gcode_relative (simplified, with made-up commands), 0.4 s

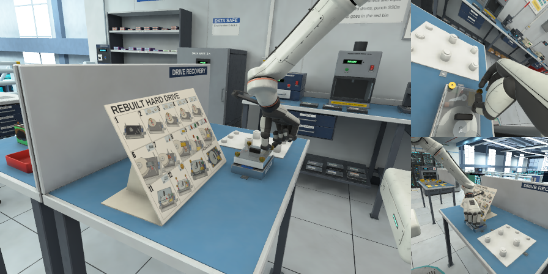R 511 -222 52, -1 -2 -100, -33 -94 3, 7, tips 24 46 154, 25 87 157, 9 62 102, -14 57 90, -31 56 81. Base. Camera 341 658 369, 43 -85 -31, -88 -47 4

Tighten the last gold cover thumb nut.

G91 G1 X-0.9 Y-0.8 Z-0.6 A-0.2 B0.3 C33.1 S7.2
M100 (middle) -0.9 -0.1 2.2
M100 (ring) -0.8 -0.3 1.6
M100 (little) 0.8 0.2 1.5
